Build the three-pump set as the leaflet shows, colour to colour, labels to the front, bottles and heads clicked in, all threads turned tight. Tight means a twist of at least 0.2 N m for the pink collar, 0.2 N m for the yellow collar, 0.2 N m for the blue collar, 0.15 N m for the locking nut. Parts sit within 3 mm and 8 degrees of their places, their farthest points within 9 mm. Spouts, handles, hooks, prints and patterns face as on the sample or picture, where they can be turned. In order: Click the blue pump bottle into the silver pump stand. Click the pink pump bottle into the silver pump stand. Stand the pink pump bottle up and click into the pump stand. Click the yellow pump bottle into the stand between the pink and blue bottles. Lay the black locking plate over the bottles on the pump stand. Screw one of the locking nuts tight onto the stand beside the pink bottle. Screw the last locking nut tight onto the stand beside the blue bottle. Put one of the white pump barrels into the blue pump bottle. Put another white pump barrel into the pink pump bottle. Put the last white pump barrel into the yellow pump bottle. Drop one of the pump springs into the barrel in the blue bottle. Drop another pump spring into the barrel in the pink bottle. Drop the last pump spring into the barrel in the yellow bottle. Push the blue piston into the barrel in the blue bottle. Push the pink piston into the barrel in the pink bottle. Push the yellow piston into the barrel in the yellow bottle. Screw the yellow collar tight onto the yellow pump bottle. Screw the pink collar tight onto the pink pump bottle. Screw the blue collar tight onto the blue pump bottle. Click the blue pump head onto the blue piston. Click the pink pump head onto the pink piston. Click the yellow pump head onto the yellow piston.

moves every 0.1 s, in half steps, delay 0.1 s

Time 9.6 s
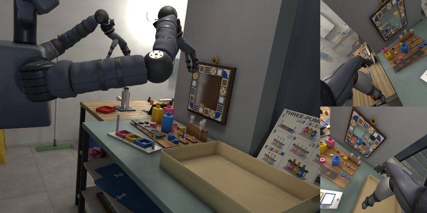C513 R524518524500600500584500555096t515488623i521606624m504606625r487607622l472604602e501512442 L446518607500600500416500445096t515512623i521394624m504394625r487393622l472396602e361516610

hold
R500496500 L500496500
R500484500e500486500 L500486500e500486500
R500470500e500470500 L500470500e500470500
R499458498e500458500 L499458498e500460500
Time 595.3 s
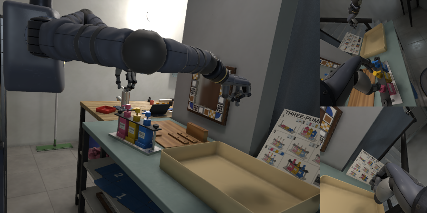C513 R576538477539590519582457538000t521544580i518547624m506544575r490540566l478539560e494502390 L466546539502600502415501553038t515480624i523427625m506427625r490460566l478460559e398473612

hold
hold
hold
hold
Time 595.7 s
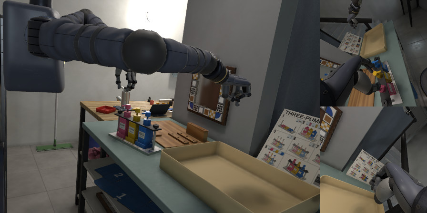C513 R576538477539590519582457538000t521544580i518547624m506544575r490540566l478539560e494502390 L466546539502600502415501553038t515480624i523427625m506427625r490460566l478460559e398473612

done
